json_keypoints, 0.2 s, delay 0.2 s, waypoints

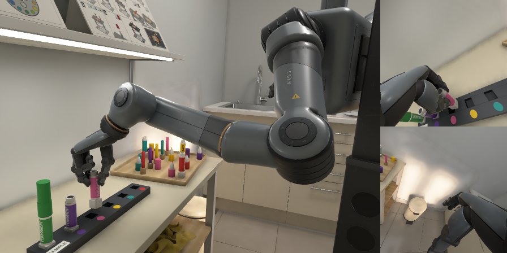R 380 -424 282, 0 -1 -100, 100 -1 0, 96, tips 17 -13 122, 29 106 123, 6 107 125, -18 107 121. L 365 532 104, 0 0 -100, -81 -59 0, 11, tips 16 -31 123, 25 -59 125, 6 -59 125, -14 -43 56. Base. Camera -230 813 358, 69 -70 -18, -71 -71 4
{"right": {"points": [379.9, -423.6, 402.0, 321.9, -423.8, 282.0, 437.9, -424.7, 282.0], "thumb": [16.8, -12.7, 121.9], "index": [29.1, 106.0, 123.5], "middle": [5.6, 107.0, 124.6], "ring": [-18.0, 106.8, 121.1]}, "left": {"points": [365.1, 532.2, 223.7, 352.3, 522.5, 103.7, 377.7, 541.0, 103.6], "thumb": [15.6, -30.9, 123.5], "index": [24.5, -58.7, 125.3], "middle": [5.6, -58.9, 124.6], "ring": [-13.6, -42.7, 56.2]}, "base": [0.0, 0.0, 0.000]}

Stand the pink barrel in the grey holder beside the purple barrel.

{"right": {"points": [380.0, -424.5, 401.9, 321.9, -424.5, 282.0, 437.9, -424.4, 281.9]}, "left": {"points": [346.7, 549.3, 219.6, 338.0, 543.4, 99.6, 353.7, 555.7, 99.6], "thumb": [20.6, -58.9, 112.5], "index": [23.5, -40.7, 117.3], "middle": [5.6, -46.9, 118.6], "ring": [-13.4, -42.4, 56.4]}, "base": [0.3, 0.0, 0.000]}
